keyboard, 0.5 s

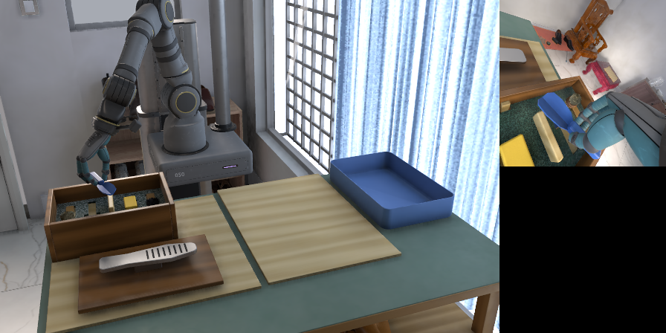R -378 510 1073, 7 100 6, -80 9 -60, 12, tips 13 27 104, 17 51 105, 4 51 105. Base. Camera 659, -1 41 91, 100 3 0

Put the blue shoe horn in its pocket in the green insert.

> a20 f26 s7 e14 x12
